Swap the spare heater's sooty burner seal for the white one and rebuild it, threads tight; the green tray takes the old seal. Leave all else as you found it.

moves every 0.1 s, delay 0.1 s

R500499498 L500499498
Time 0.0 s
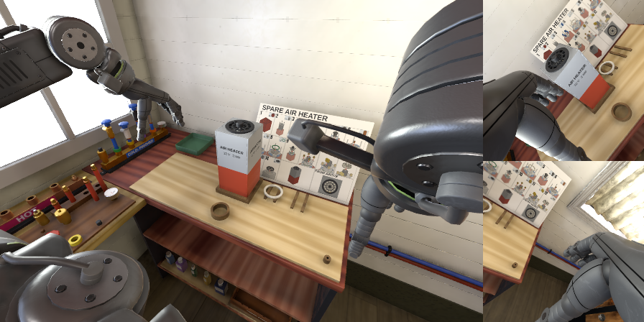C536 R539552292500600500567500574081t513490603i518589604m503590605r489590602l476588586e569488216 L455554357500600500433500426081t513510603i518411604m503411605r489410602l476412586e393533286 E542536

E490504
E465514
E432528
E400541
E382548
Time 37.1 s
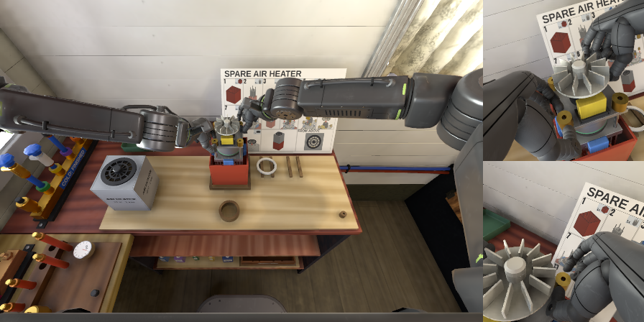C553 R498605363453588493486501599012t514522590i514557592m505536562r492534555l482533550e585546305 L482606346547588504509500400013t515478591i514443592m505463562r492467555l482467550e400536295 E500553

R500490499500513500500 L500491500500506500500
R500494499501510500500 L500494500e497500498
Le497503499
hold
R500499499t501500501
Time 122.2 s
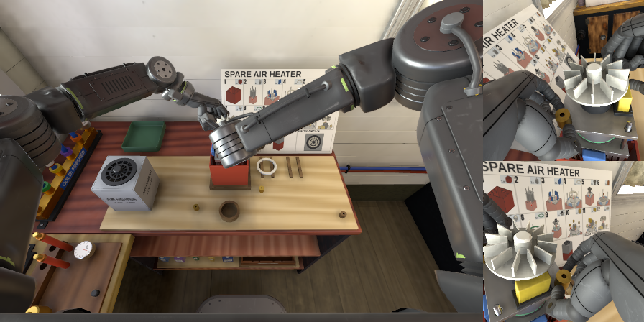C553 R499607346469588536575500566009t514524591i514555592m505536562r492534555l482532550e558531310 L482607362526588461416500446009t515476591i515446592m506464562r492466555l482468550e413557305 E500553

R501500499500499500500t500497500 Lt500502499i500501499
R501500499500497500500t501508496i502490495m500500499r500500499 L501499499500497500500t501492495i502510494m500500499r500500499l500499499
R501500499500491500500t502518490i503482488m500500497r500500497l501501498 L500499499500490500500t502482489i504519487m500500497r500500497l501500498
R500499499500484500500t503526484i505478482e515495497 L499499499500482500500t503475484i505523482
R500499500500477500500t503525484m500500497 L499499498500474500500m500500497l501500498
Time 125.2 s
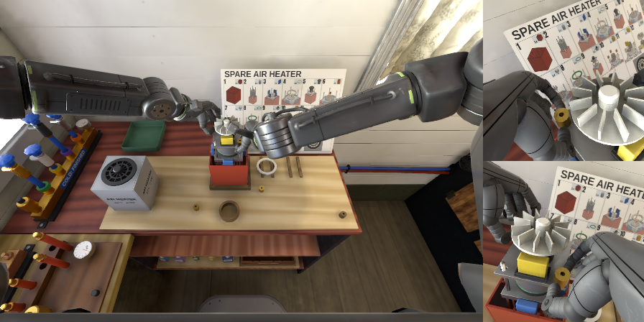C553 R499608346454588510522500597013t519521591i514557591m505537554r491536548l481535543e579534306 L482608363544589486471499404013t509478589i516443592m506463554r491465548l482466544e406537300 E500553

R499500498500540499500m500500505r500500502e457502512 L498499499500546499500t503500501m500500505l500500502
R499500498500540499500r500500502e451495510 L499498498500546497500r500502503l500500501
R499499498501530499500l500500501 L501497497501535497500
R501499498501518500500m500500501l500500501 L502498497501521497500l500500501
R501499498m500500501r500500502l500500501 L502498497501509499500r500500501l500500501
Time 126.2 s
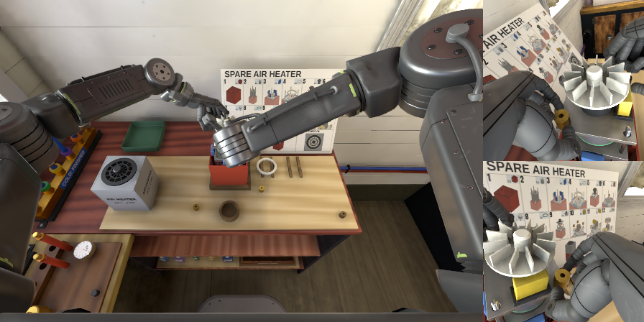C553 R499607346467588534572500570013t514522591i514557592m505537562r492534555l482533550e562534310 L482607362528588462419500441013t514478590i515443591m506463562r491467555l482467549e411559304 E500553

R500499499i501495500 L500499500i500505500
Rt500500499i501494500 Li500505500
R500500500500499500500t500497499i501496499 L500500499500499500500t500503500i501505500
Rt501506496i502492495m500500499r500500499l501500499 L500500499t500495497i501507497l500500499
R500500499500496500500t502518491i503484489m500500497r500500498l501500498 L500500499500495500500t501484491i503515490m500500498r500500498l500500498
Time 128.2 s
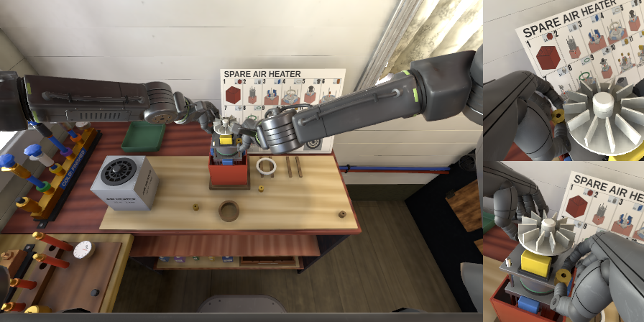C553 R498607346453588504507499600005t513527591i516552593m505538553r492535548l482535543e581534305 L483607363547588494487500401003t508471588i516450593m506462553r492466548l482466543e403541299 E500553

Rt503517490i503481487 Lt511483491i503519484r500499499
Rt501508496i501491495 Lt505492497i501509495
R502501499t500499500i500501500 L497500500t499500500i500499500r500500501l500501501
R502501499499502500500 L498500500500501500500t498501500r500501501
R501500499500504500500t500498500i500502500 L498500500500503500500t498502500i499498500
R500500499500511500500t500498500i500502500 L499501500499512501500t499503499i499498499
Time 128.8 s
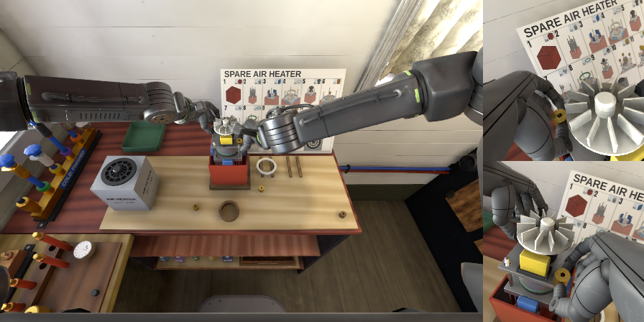C553 R498607346453588504508500600007t513526591i516553593m505538553r492536547l482535543e582534305 L482607363547588494487500401005t508473589i517447594m506462553r492465548l481466543e403541299 E500553

R500499498500519500500t500496500i500505500r500500501 L499500500500521501500t499505500i499496499e504502503
R500499498500528500500t500495500i499505499m500499504r500498502l500498502 L501499501500530501500t503505501i499495499m500501504r500501502l501501502
R500500497500536500500t501497500i499503499m500498506r500499505l500498505e467504512 L501498501501539500500t505503502i499496499m500502506r500501505l501501504e498556503
R499500497500542500500t501500500i499500499m500499506r500499504l500499503 L501498500500546499500t506501501i499499499m500501506
R498500497500544499500m500500505l500500502e448495512 L499499499500550498500m500500505
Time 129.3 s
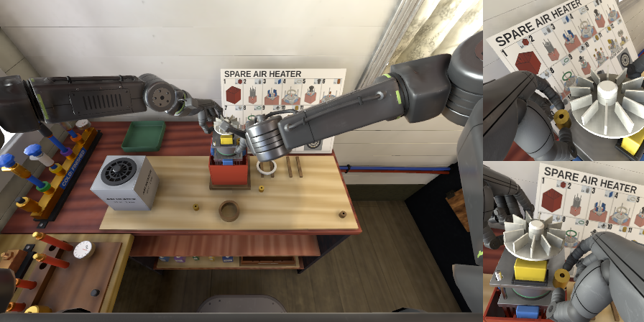C553 R498607346457588518539501592014t513521590i515558592m505536557r492534551l482533546e577536307 L483607363539589478454498411013t511478590i515442592m506464557r492466551l482467546e404546300 E500553

R499499498500541499500m500500504r500500502l500500501e443485507 L500499498500548497500m500499504r500500502l500501502
R500499498501530499500m500500503 L502498498501535497500r500500502l500500501
Rr500500502l500500501 L503498497l500500501
Rl501500501 Ll500500501
Rt501500500r500500502l501500503 Lr500500501
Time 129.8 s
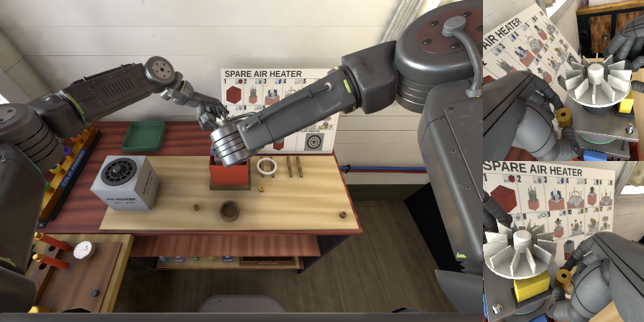C553 R499607346469588535575500567012t514522590i514557592m505536562r492534554l482533548e560532310 L482607362526588461417500445013t513478590i514443592m506463562r492466555l482467549e413560304 E500553

Rl500500501 Ll500500501
Rl500500501
Rt500505500i500495500l500500501 L500499499t501495501i500505500
hold
Rt500504500i500495500 Lt501496500i501505500
R500499499t500498500i501494500 Li501505500
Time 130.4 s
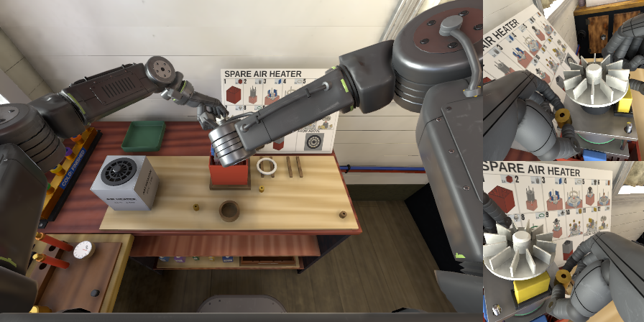C553 R499607346469588535575500566008t514525591i515554592m505536562r492534555l482533550e559532310 L482607362526588461416500446008t514475591i515446592m506463562r492467555l482467550e413560304 E500553

Lt500499498i501504498
Rt501503498i501495497l500500499 Lt501489494i502513492m500500498r500499498l500500499
Rt502514493i503487491m500500498r500500498l500500498 Lt503480488i504520485m500500497r500500497l501500498
Rt503523487i505480484m500500497 Lt503477486i505521484
Rt503524486i505479483r500500497l501500498 Lt504476485i506523483m500500497r500500498l501499498
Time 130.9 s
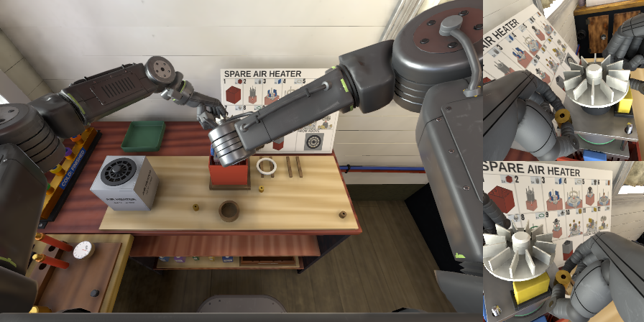C553 R498607346469588535575500566006t515525590i515550592m505536562r492534555l482533549e558532310 L482607362526588461416500445006t514474590i515449591m506463560r492466554l482467549e413560304 E500553

Rt503525485i506477482m500500497l501501498 Lr500500498l501500498
Rm500500497r500500498 Lt504476484m500500497r500500498
R500500499500499500500r500500498l500500498 L500499499500499500500r500500498l500500498
R500500499500495500500t503524484i506476481m500500497r500500498l500500498 L500500498500494500500
R500500499500487500500e511495498 L500500498500486500500m500500498r500500498l500500498
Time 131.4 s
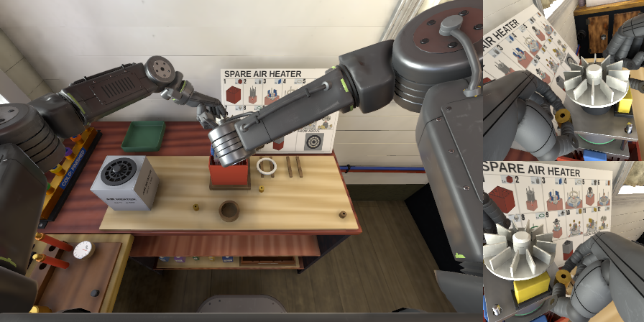C553 R498607346469588535575500566005t515526591i515551592m505536557r492534551l483534547e559532310 L482607362526588461416500445005t514473591i515449592m506463556r492466551l483467546e413560304 E500553

R501500499500480500500m500500497r499500498l500500498 L499500498500477501500
R501500500500474500500 L499500499500471501500
R500500500500471500500 L499500499500467500500i506524481m500499498r499499499l500499499
R500500500500470500500m500501499r500501498l500501499e539509494 L499500499500466500500
R500500500500469500500e543519494 L498500499500466499500e490466492
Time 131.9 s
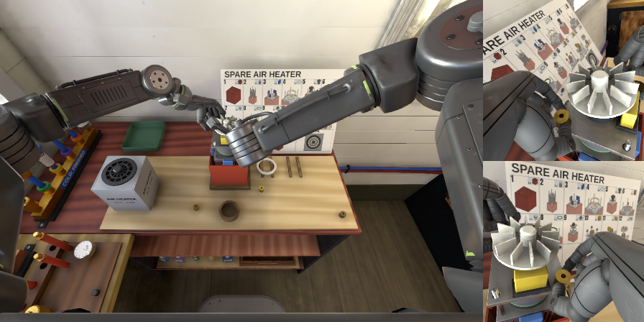C553 R498608347461588526555500583005t515526591i515551592m505537554r491534549l482533544e566531309 L482607363535589470436500424005t511473590i515449593m506463554r492466549l483467544e405557301 E500553

R501500500500470500500 L498501499500466499500
R501500500500472500500 L498501498500468499500i505524480r500499499l500499499
R500500500500475500500i506477482r500501499l500501499 L499500497500472499500
R500500499500480500500 L500499497500479499500
R500500499t502523484 L500499497500487500500
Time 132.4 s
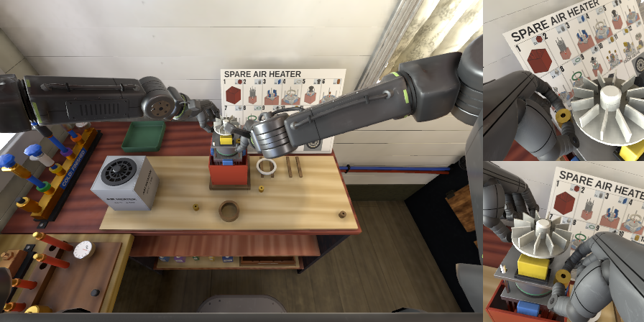C553 R498607346454589508518500598005t515526591i515551592m505537553r492535547l482535543e579535306 L482607363545588489476500403006t515474591i515449592m506462553r492465548l482465543e403542299 E500553

hold
hold
L500499498500499500500
hold
hold
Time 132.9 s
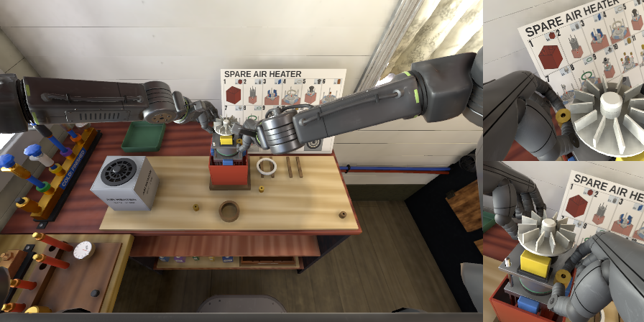C553 R498607346454589504507500600005t515526591i515551592m505537553r492536547l482535542e582534304 L482607363547588494487500401006t515474591i516449592m506462553r492465547l482465543e403542298 E500553

R501500499t501518490i504482488 L501499498t503481489i504519487
Rt500507497i501493497 L501499498500501500500t501493497i501507497
R501500499500502500500t500499500i500501500 L501499498500502500500t500501500i500499500
R501500499500505500500t500498500 L501500498500505500500t500502500
R501500498500512500500t500498500i500502500 L501500498500514501500t500503500i500498500e504501503
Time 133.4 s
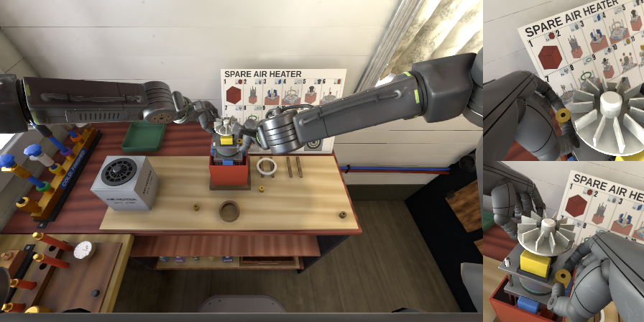C553 R498607346454589504508500600006t515525591i515551592m505537553r492536547l482535542e582535304 L482607363547588494486500401007t515474591i515448592m506462553r492465547l482465543e403542298 E500553

R501500498500521500500t500498500i500502500 L501500500500524501500t500503500i500498500
R500500498500531500500t499495500i499506500m500500501r500500501l500499501 L501500501500534501500t500504500i500495500m500500501r500500501l500500501e499539503
R499499498500537500500t499497499i499505499m500499505r500498503e468504512 L502499501500541500500t499503500i499496499m500501505r500500503l501502502
R499499498500539500500i499503499m500499506r500499505l501498504 L501498499500545499500t499501500m500502506r500501503l500502504
R499499497501538500500t500501500m500499506l500499503e455496510 L501498498500545497500i499500500m500501506r500501506l500501503
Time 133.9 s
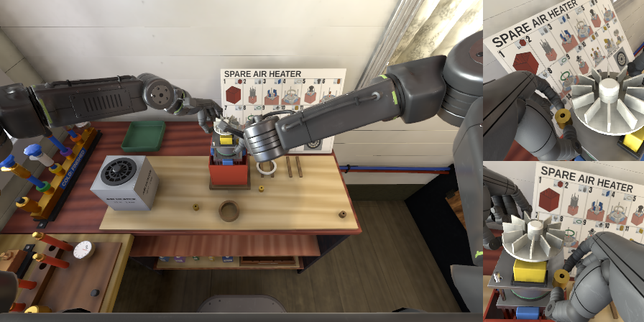C553 R498607346458588519542500591014t514521590i514557592m505537556r492534548l481534543e576536307 L482608363539589476450498413013t515479591i515443592m506463556r492465549l482466544e403550299 E500553

R500500497501530500500m500500505r500500502l501499505e461493507 L502497497501535497500i500501500m499500505r500501504l500500502
Rr500500503 Lr500500504l500500501
Rl501500503 L502498497501509499500r500500502l500500501
Rr500500503 L501499498m500500501l500500501
R501499499500501500500l500500501 L501500499500501500500l500500501
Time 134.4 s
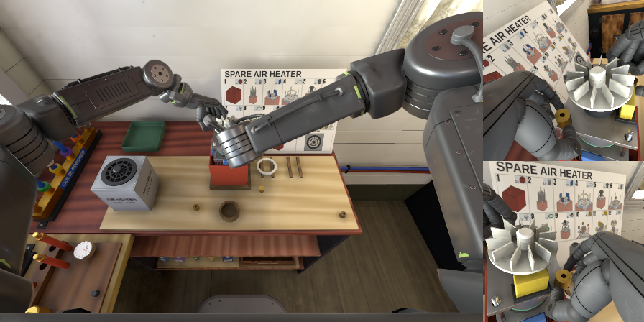C553 R498608346465588532568500573013t514522591i514557592m505536562r492534554l482533549e564535310 L482607362530588464422500437013t514478591i514443592m505463562r492466555l482467547e410559303 E500553

Ll500500501
Ll500500501
L500499499l501500501
R500498498 L500498498l501500502
R500495498500501500500r500500501 L500495499
R500492498500502500500 L500492499500501501500
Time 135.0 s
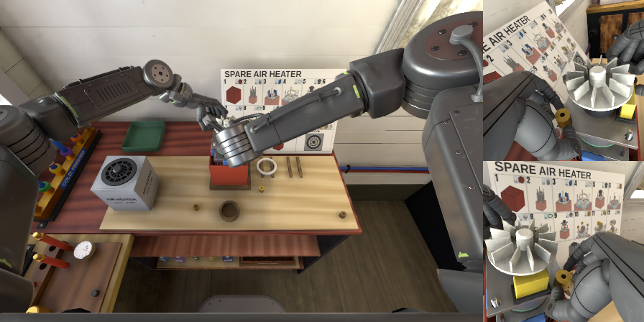C553 R498607346466588532568500573012t514522591i514557592m505536562r492534555l482533550e563535310 L482607362530588463422500438012t514478591i515443592m505463562r492466555l482467549e410560303 E500553

R500489499500503500500e495491498 L500488499500500501500
R500487499500505500500e492486497 L501487499500498500500
R500488499500507500500e488483497 L501488498500496500500
R501491499500508500500e487485497 L501491498500496500500
R501495499e490490498 L500495498500497500500
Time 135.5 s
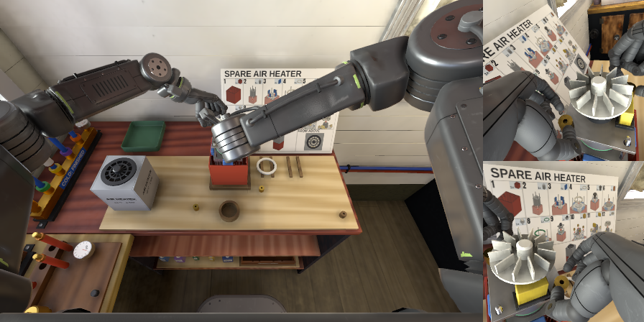C553 R498603346467588534572500570012t514522591i514557592m505536562r492534556l482533550e561530309 L482603362530588464423500436012t514478591i515443592m505463562r492466555l482467550e409557303 E500553

hold
hold
R501499499
hold
Rt500501500i500499500 Lt500499500i500501500
Rt500505500i501495500 L501499499501500500500t500495500i500505500
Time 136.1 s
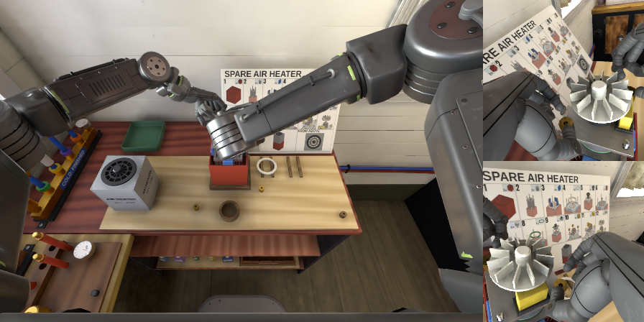C553 R498602346469588535575500566012t514522591i514557592m505536562r492534556l482533550e559528309 L482602362531588464424500434012t514478591i515443592m505463562r492466555l482467550e408557302 E500553

R500499499499500499500e495496499 L501499499501500501500
Ri501495500e493492498 Li500505500
R501499499499500498500i500495500 L501499499502500502500i500505500
R501500499499500499500e493493498 Lt500499500
R501500499498500499500t500501500 Lt500498500i500502500
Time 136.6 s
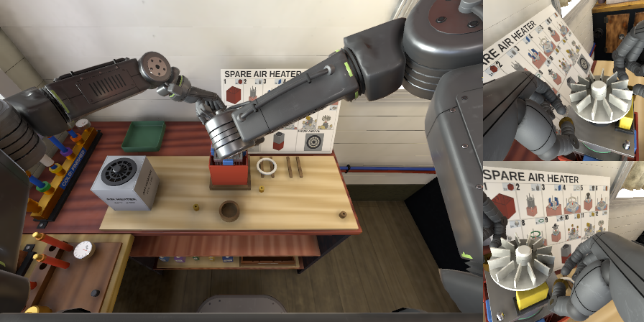C553 R498602346470589534575500566004t514527591i515550592m505536562r492534556l482533550e557526308 L482602362530589466424500434004t514473591i515450592m505463562r492466555l482467550e408556302 E500553

Rt500502500i500499500 L501499499501500501500t500498500
R501499499499500499500t500503500 Lt500501499i500501499
Rt500501499i500497499 Lt501497498i501505498m500500499l500500499
Ri500499500 Lt500498500i500501500m500500501l500501500
Rt500501500i500501500 Lt501496499i501504499m500500499l500500499
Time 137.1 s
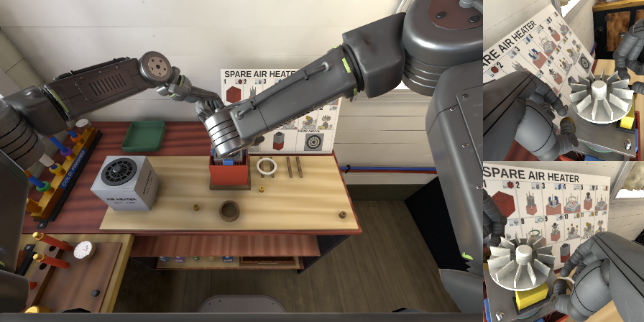C553 R498602346471590533575500566000t515529590i515548592m505536562r492534556l482533550e556524308 L482602362529590467424500434000t515471590i516453591m505464562r492466555l482467550e408556302 E500553

Ri500501500 Lt500499501i500498501m500500501l500500501
R501502498 L500502498
R500509498 L500509498
R500515498500496500500 L500514498501495500500
R500513499500482500500 L500513498501481500500e489493494
R501509500500468500500e537511500 L500509498501466501500e483475490
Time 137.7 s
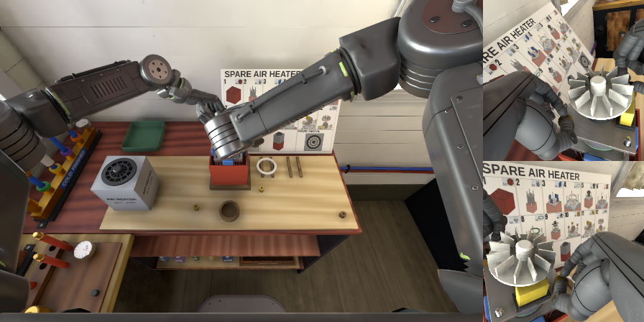C553 R498604346471590533575500566000t515530590i515549591m505536562r492534556l482533550e556526308 L482604362529590467425500434000t515469590i516452592m505464562r492466555l482467550e408557302 E500553

R502508501500458500500t499499501e553518498 L500508498500456501500t499501501e487456491
R502507501499457501500t499503499i501496499m500500499r500500498l500500499e559526496 L500508498499455499500i499500501e494453493
R502507501499458500500t499507497i501492497m500500497l500500498e555527493 L500508496499458498500t499499500i499501500l500500499e496471495
R501507501500460500500t500511494i502488495r500500497e545520491 L500508496499461498500t499495499i500504499m500500498r500500498l500500498e495499496
R500504501500464500500t499510495m500500497l501500498e533509490 L500505497499464499500t500491497i501508497m500500497e494515499
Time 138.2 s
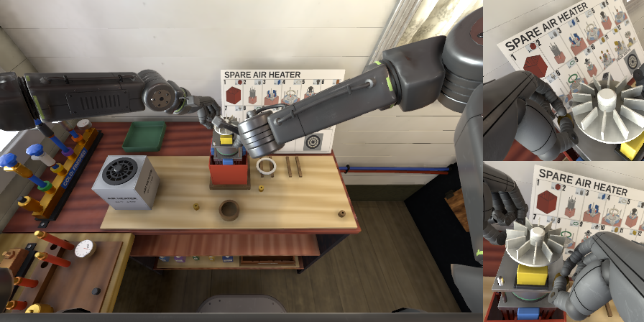C552 R498605347459590515534500594000t517533588i516548589m505537561r492534554l482533549e573531309 L482605364541590487469501405000t516470589i516452590m505464562r492466555l482467550e403543301 E500553

R500496502501475500500t498508497i501494499m500500497r500500498l501501498e521498491 L500498498500474499500t501488494i502513494r500500498l501500498e496513500
R500490501500489501500t498506499i500497500r500500498e509492494 L500491499500488499500t501489495m500500497r500500498l501499498
R500489500500509501500t498504500i500499501m500500497r500500498l500500498e496494500 L500490500500509499500t501492496i501508497m500500497r500500498
R500491498500526501500t498500500i500501501r500500498l500500498e483497506 L500491500500527500500t499505503i498495504m500500503r500500502l500500501
R500495496500538500500t498495502i499505503m500500502r500500502l500499502e471501511 L500494500501539500500i498495503
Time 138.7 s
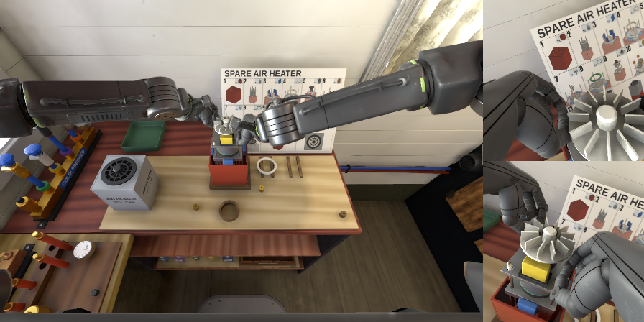C553 R498603346456590503506500600000t517535589i516544589m506537557r492534551l483534546e581531304 L482604363544590498497500400000t516465588i518456589m505463558r492466552l483466547e402545298 E500553

R499498496500544500500i499505502e457497513 L500496501501545500500e504527505
R499499497500549499500m500500505e443489511 L500497503501550499500r500500502l500500501e511549508
R499500498501550499500m500500505r500500502e436485508 L501499501501552499500i499499500l500500501
R499506498501538499500m500500502l500500502 L501506499501541497500
R500513498501521499500m500500502r500500502e467501504 L502512497501523497500
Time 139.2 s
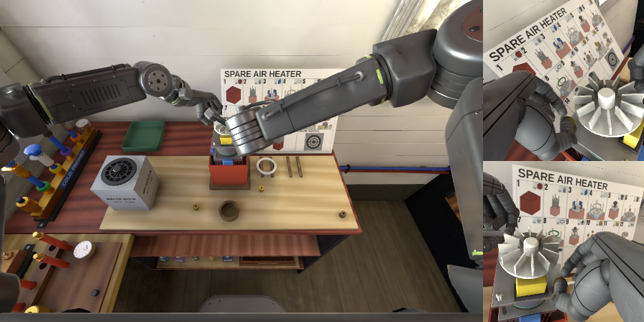C553 R498603346465590526561501579000t515530591i515549592m506536560r492534553l482533548e565528308 L482603363533591473441498419000t515470590i516451592m505464562r492466555l482467549e404554300 E500553

R502513498501495500500e496502501 L502513496501496499500
R503509499500473500500l500500501e522499497 L501509497500472501500
R503508500499458500500e547510496 L501508497500456501500e480476488
R503508500499452500500e559522494 L501508496499451500500e482478489
R502507501500450500500t497499501e558522491 L502508495500450499500t499501502i500500502e487498491
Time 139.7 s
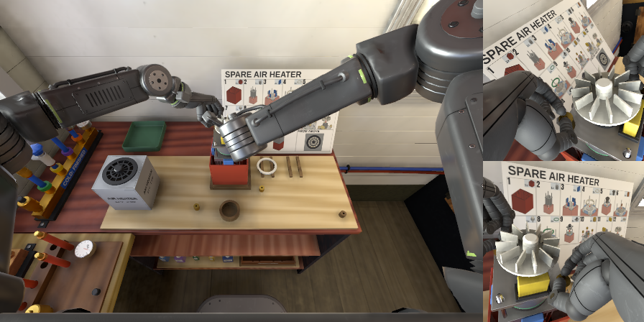C553 R498605347464590525557500582000t517531590i516549590m506536562r492534555l482533550e564527309 L482605364535591476445500417000t515470589i515451590m505464562r492466556l482467550e404555301 E500553

R502506501500452500500t496499502i500499503e547513489 L502507496500452498500e493519494
R502500501500464500500t495499502i499499503 L502500497501463498500t499501503i500501503e496522496
R501493500500481500500i499500504 L502492499501480498500
R501492499500506500500t494499502 L502492499500507499500t499502503i499501503
R501493498500529500500e480498507 L502493499500531500500
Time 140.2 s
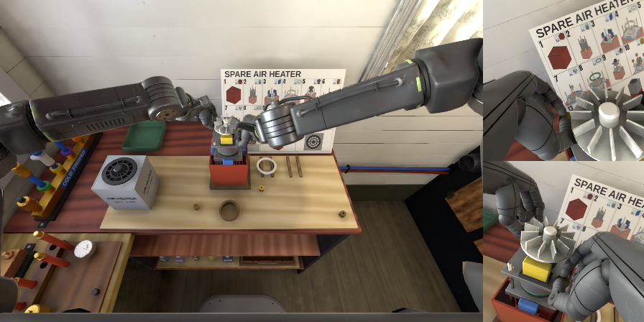C553 R498604347456590502505500600000t516530591i515548592m506536562r492534555l482533550e581530305 L482604363543590499499500400000t515469590i516451592m505464562r492466556l482467550e400556298 E500553

R500495496501545500500t499500500i500501500e463499513 L501494500500547500500i499500500
R499496495501553500500t502500499i500500498e447496514 L500495501501554499500t500500499i500500498
R498498496501556500500t503501499e439497513 L501496502502558498500
R499504497501546499500e443496509 L502502501502549497500i500500499
R499512498501529499500e459501506 L503510499
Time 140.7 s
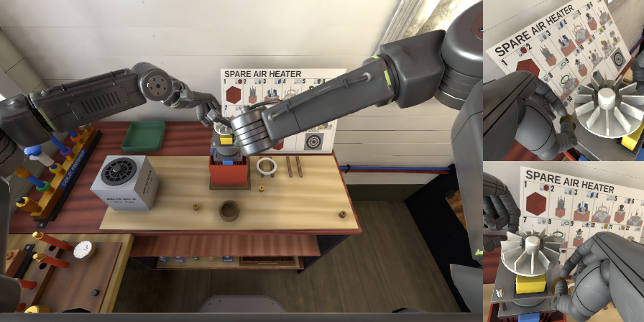C553 R498602346463590524556501583000t513530591i515549592m506536562r492534555l482533550e567529308 L481603363535591475446498416000t514470591i515451592m505464562r492466556l482467550e403557299 E500553

R501514498501503499500e487502502 L502513497501504498500
R502510499500477500500e517501498 L501510497501476500500
R503508500499459500500t500499501e542504495 L501509496500457501500t500500501
R502508500499449500500e559517493 L501509495499448500500e478486486
R502508501499446500500t498498501i500500502e562522490 L502508495499446499500e485505489
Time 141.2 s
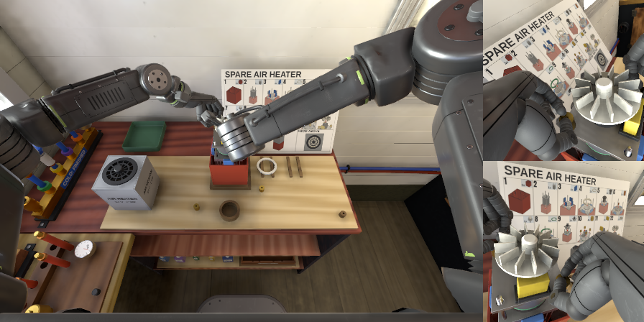C553 R498605347464590527559500581000t517531589i515549590m506536562r492534555l482533550e564528310 L482605364535591476443500418000t515470589i515451591m505464562r492466556l482467550e404559301 E500553

R502505501500449500500t497498502 L502506496500449498500i500500502e493516493
R501498501500463500500t496498502i499500503 L503498498501463498500t499501503e498514497
R501492500501483500500i499501504 L502492499502483498500
R500491499500511500500t495498502 L502492499501512499500i499501503
R500493497501533500500 L502493499500535500500
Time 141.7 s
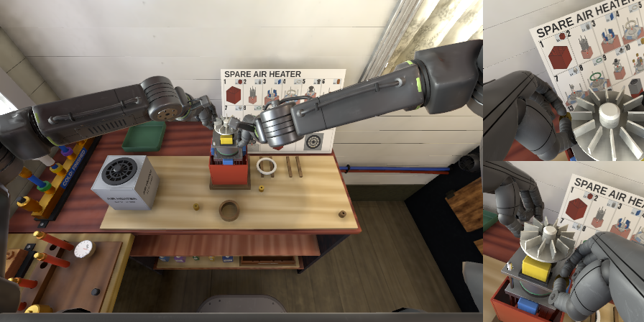C553 R498604347456590502505500600000t515530590i515548592m506536562r492534555l482533550e581531305 L481604363543590499499500400000t514470590i516451592m505464562r492466556l482467550e400560297 E500553

R499495496501549500500t501500500i500500499e457498514 L501494499500551500500i500500499
R499497495501556500500e438488513 L500495501501558499500t500500499
R498499496501556500500t502501499e429483509 L501497501502558498500
R499507498501541499500e443491506 L502505500502544497500
R500513498501521499500e466500504 L503512498501523497500
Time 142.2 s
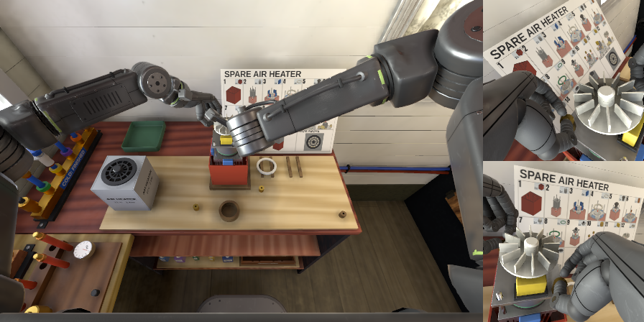C553 R498603346464590526560501580001t514529591i515549592m506536562r492534555l482533550e565528308 L481603363533590474441498419000t514470591i515451592m505464562r492466556l482467550e404561299 E500553

R502513499501492499500e500500500 L502512498501492499500
R503509499500468500500e531503497 L501509497500466501500
R503508500499452500500e557516495 L501508496500450501500e475485485
R502508501499445500500e566522492 L502508495499445500500e480499486
R502507501499444500500t497499502 L502508496500444498500t499500502i499501502e490515490
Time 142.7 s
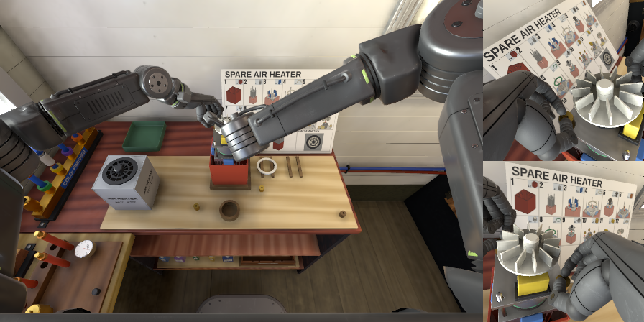C552 R498605347463590524554500584000t517531589i515549590m506536562r492534555l482533550e565528309 L482605364536591478449499414000t515470589i516451590m505464562r492466556l482467550e403560300 E500553

R502501501500455500500 L502501497501455498500t499500503
R501494500t496499502i499500503 L502493499i499502503
R501491499501501500500 L502492500501501499500t499501503
R500492498501528500500t496499501e482498506 L502493500500530499500
R500494496500547500500t499500500e461500513 L501494500500550500500
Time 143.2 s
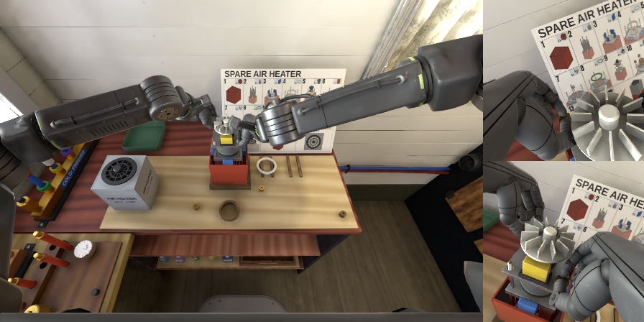C553 R498603346456590502506500600000t514530591i515549592m506536562r492534555l482533550e580529304 L482604363543590499498500400000t514470591i515451593m505464562r492466556l482467550e400563296 E500553

R499497495500557500500t501500500i500500499e443497515 L500495500501559499500t500500499i500500499
R498499495501559500500e432492512 L501495501502561498500
R499506497501545499500t501500499e441495508 L502503500502547497500
R500513498501524499500e462499504 L503511499501526497500
R502513499501494499500e498504501 L502513498501495499500
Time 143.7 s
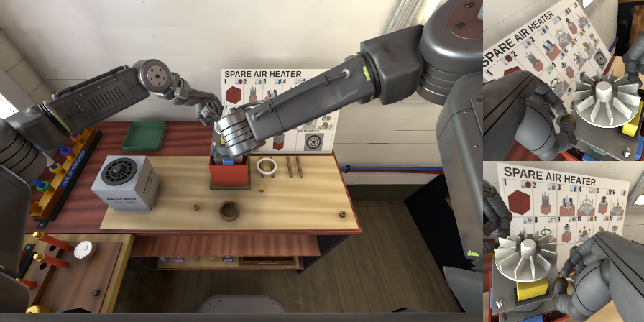C553 R498603346468590530569501573000t514530591i515549592m506536562r492534555l482533550e561528309 L482603363531590470432499426000t514470591i515451592m505464562r492466556l482467550e406564300 E500553

R502509499500469500500e531506498 L501509497500467500500
R502508500499451500500t500500501e557516495 L501509496500450501500t500500501e474491483
R502508501499444500500t499500502e568525491 L502509495500443500500e479505483
R502507501500443500500 L502508496500442498500e491520489
R502501501501455500500t497499502i499500503 L502501497501455497500
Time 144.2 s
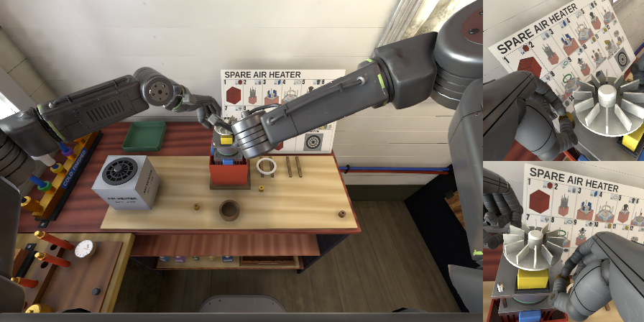C552 R498605347460590517540500592000t516530589i515549590m506536562r492534555l482533550e571530309 L481605364539591484463499407000t515470589i515451590m505464562r492466556l482467550e401563298 E500553

R501493500501474500500 L502493499t500501503
R500491499500504500500t496499502 L502492500500505499500i500500503
R500492498500531500500 L502493500500533500500
R499495496500551500500t499500500e455496514 L501494500500553500500i500501500
R499497495501561500500t501500499i500500499e436492515 L500494500501563499500t500500499i500501499
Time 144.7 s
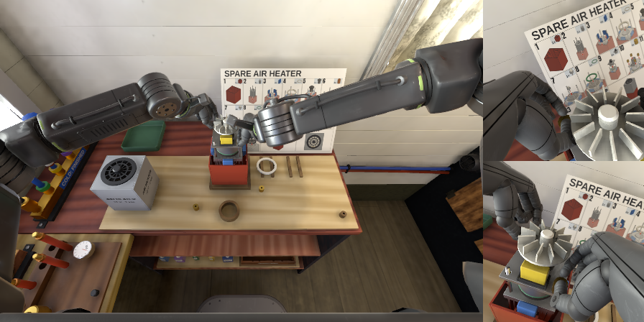C553 R498603346457590507517501599000t513530591i515549593m506536562r492534555l482533550e579531304 L482603363542590493486498401001t515470592i515451593m505464562r492466556l482467550e400565295 E500553

R498500496501558500500e430488511 L500497501502561498500
R499508498502541499500e446496508 L502505500502544497500i500500499
R501514499501516499500e472501504 L503512499502518497500
R502512499501486499500e507502500 L502512498501485499500
R503509499500461500500e538502495 L501509496500459501500
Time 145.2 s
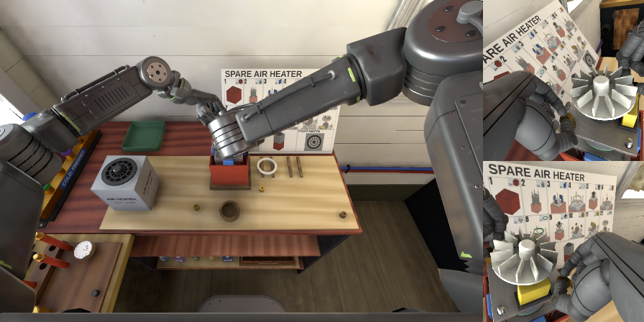C553 R498604346470590532573500568000t514530590i515549591m506536562r492534555l482533550e559529309 L482604363530590468427500432000t515470590i515452591m505464562r492466556l482467550e409567300 E500553

R502508500499446500500e562516492 L501509495499444501500e474500482
R502508501499439500500e568521488 L502508495500439499500t499500502e484517484
R502504501500445500500t497500502 L502504496501445498500i499500502e495523490
R502496500501463500500i500500503 L502495498502462498500e501516496
R502491499501490500500t496500502 L502492499501490498500t499501503i499501503
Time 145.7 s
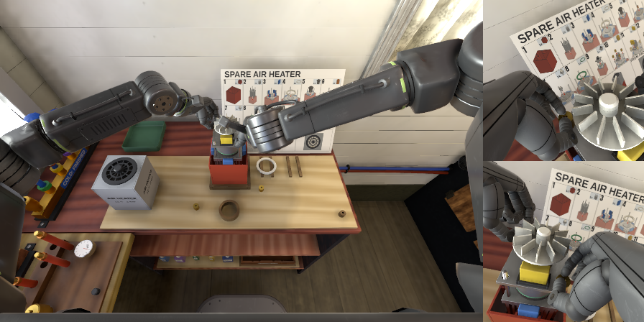C553 R497605347457590508518500598000t517530589i516549590m506536562r492534555l482533550e578531307 L481605364542591493485499401000t515469589i515450590m505464562r492466556l482467550e400569297 E500553

R501492498500522500500i499500503 L502492500500523499500t499501503
R500493497500546500500t497499501e462498512 L501494500500549500500
R498496495500560500500t501499500i500500499e437488514 L500495501501563500500t501500500i500501499
R498497495501562500500e424483511 L500494501502565498500t500500499
R498498497502547499500e439485506 L502494500502549496500i500500499
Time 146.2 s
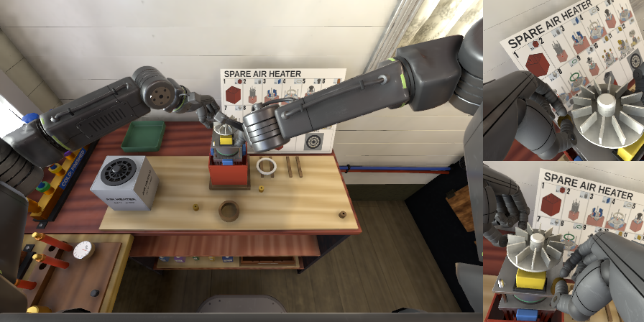C553 R498602346460590517543501590000t513530591i515549593m506536562r492534555l482533550e572529307 L481603362538591481459497409000t514470592i515451593m505464562r492466556l482467550e402569296 E500553

Rt501500499 L503496499t500500499
L503498498501512498500
hold
R502499498500501500500
hold
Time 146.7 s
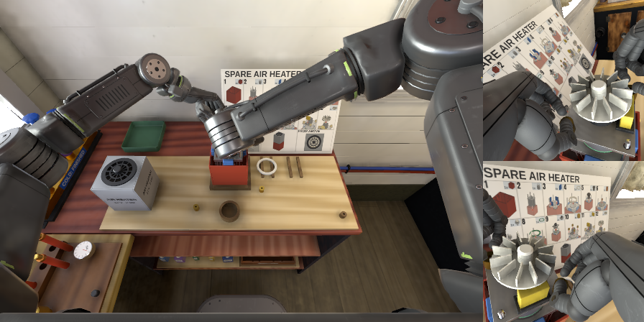C553 R498602346471590533575500566000t515530590i515549592m506536562r492534555l482533550e557526308 L482602362529590467425501434000t514470591i515451592m505464562r492466556l482467550e409569301 E500553

hold
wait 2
R501500499
hold
R501500500
hold
